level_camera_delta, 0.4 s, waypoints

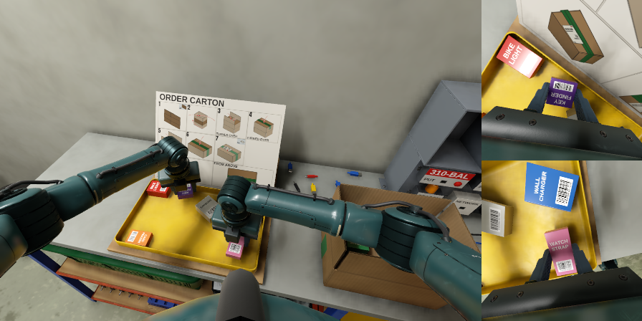R -8 594 310, 2 100 5, 97 0 -26, 39. L -178 592 480, -5 97 23, 98 0 21, 46. Base. Head 0 44. Camera 656, 0 70 72, 100 0 0

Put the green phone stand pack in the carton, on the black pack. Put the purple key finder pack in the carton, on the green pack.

R532359506494467499463 L533354483475497494490
